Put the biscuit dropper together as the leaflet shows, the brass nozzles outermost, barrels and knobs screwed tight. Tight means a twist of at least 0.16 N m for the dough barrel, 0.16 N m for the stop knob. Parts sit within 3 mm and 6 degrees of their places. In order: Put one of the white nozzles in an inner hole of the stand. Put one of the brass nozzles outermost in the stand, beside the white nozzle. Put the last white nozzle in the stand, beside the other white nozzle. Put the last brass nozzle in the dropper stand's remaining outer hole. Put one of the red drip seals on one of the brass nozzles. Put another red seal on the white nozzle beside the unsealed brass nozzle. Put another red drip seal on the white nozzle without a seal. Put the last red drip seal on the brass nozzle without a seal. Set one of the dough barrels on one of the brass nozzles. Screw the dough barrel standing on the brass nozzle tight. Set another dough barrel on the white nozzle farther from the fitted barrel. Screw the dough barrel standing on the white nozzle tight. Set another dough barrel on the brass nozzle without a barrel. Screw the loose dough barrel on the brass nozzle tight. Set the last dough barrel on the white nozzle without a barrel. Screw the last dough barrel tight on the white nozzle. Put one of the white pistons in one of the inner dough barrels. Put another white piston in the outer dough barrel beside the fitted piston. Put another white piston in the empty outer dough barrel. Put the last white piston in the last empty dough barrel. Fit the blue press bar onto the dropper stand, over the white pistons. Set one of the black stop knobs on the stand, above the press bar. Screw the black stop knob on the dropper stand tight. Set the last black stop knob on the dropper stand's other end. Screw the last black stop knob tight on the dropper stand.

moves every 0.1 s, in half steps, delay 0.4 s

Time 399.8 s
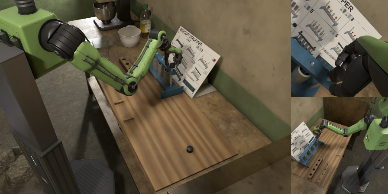C542 R541687526507599490584500554040t515520624i524574625m507575625r490540565e480673464

R493502503472446473500t500505500i500496500m500496500
R492504502472448473500t500506500i500491500m500490500
R493504500474452474500t500506500i500496500m500495500
R497502501483470482500t500505500i500495500m500495500
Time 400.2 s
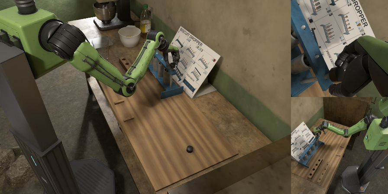C542 R540687526530593477556502583041t515519625i524574625m507575625r490540566e477676463

R498502499t500501500i500499500m500498500
Rt500508498i499495499m500495498r500500499
Rt501516496i499492498m499492497r500500497
R500500500501506506500t501518494i499490497m499491496
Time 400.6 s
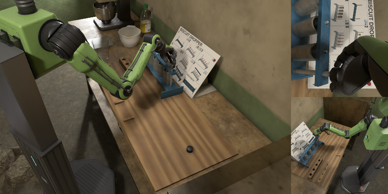C542 R540687526556579476525512596029t515525625i524569625m507569626r490540566e473678462

R504498500514538526500t501517495r500500497
R511494502528572544500t501518495i499489498m500490497r500500497
R513494499538590548500
R512496496541596543500t502519494r500500497
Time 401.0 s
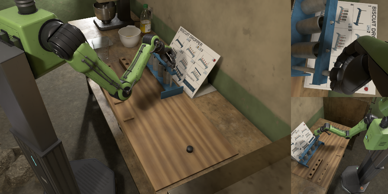C542 R540687526557579476523512597026t516527624i524568625m506567625r490540564e473678461

R509496494546600536500t503518495
R505498492548600529500t503513497i498493498m500494499r500501497
R505500489550600523500m500493498
R502500489551598521500t502510498i499495499m500495499
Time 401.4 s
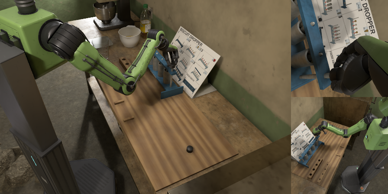C542 R541687526523594475560507579024t514527624i524567626m506566625r490540561e479673466

R499502490548600521500t500504499i500498499m500498499r500499501
R498502492543594523500t499500500i500501500m500501500
R499502494525560516500t500499500i500502500m500502500
R498500499507516504500t500498499i500503500m500503500
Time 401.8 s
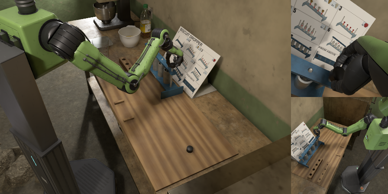C542 R541687526490599511599508512024t515527624i524567626m506566625r490541557e482672464

R500498504485462490500t501497499i500504500m500504500
R502498508465420480500t501495500i500506500m500506501r500500504
R501498510455402478500i500504500m500504501r500500505
R499498513451400480500r500500505
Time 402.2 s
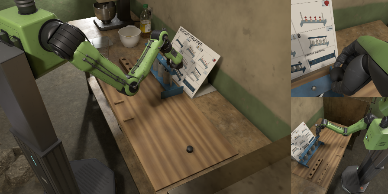C542 R541687525492591540590524463029t513524625i524569626m506569625r490540558e481672463

R495498511450402477500t501500500i499500500r500500504
R492500509451400473500t501500500
R490502508454400468500
R490502505456402462500t500504500i500495500m500495500r500500501
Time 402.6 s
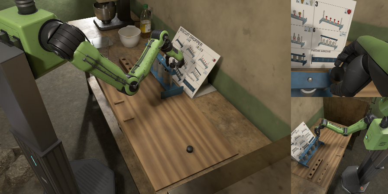C542 R541687525490598515599509506039t514520624i524574626m506574625r490540562e482672464

R487504501461406453500t500505500i500494500
R486506500466414449500i500494500m500494500
R491504499478446467500t500504500i500495500m500494500
R497500501494486491500t500504500i500498499
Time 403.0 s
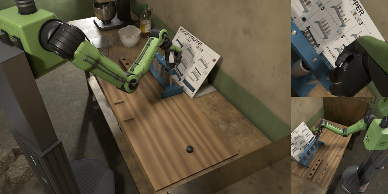C542 R541687526519595475565507576039t515520624i523574626m506574626r490540565e478673466

R504498500514534523500t500504500m500499499
R510496499530572546500t500506498i500493498m500496498r500500499
R513496499537592550500t502513497i499490498m500492497r500500497
R512496496541596543500t503518494i498488497m500489496
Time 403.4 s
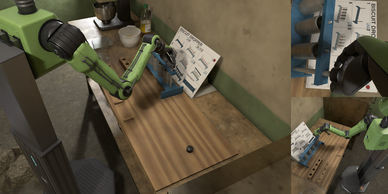C542 R540687526556579476524512596029t515525624i524570626m506568626r490540566e473678462

R509496494544598535500t504519495r500500497
R505496492548600529500m499491497r500500497
R502498489551600524500
R500500488552600519500t502514496i499492498m500494498
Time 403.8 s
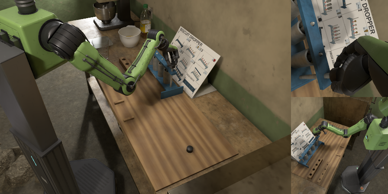C542 R541687526517596476567507574025t514526624i524567625m506566625r490540564e480672467

R498502489548600521500t500505499i500497500m501498500r500500501
R497502491541594524500t499499500i500501500m501501500
R498502496525560516500t500498500i500502500m500502501
R499500502507516504500t500497499i500503499m500503500
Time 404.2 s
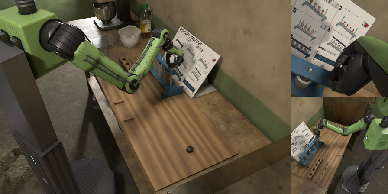C542 R541687526490599511599508512024t515526624i523566625m506565624r490540561e482672463

R498498506485462490500t501497500i500504500m500503500
R499498509465420480500t501496500i500505500m500505500r500500502
R500498512455404478500t501498500m499505500r500500503
R500498512451402480500m499503500r500500503
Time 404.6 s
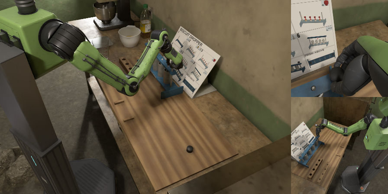C542 R541687525492591540590523464029t514524624i524568626m507568625r490540562e482672463

R497498512450400477500r500500502
R493500510451400473500
R490502508454400468500m500500501r500500501
R488504504456402462500t500503501i500496500m500497501
